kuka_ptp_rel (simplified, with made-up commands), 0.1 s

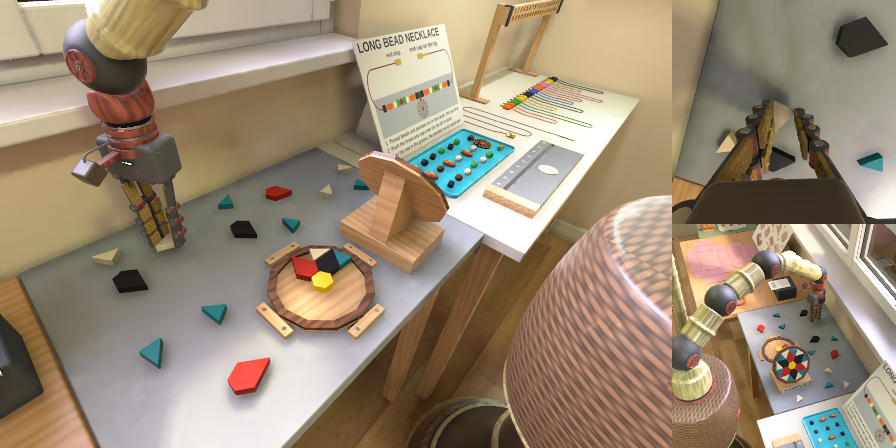R joints -51 57 12 60 0 50 90, 511 601 804, 1 1 -100, -62 -78 -1, 25. Torso joints 223. Camera 7 527 1202, 69 -33 -64, -39 -92 5

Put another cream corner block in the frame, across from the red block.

PTP_REL {A1 0.02, A2 -2.47, A3 1.27, A4 2.86, A5 0.01, A6 -1.63, A7 -1.03}
GRIP(23.0)
